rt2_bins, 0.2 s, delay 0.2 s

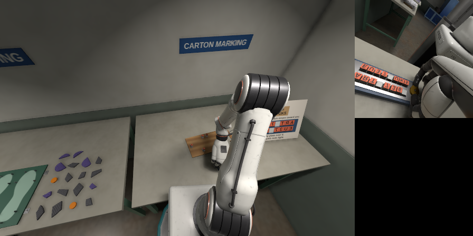R 332 -142 23, -2 -1 -100, -100 9 2, 9, tips 18 45 153, 27 87 156, 9 64 89, -14 60 80, -31 60 72. Base. Camera 20 152 826, 67 -3 -74, -5 -100 0

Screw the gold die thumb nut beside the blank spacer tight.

0 127 127 128 128 128 148 255 128 128 128 128 128 128 128 128 128 128 128 128 128 128 128 128 128 128
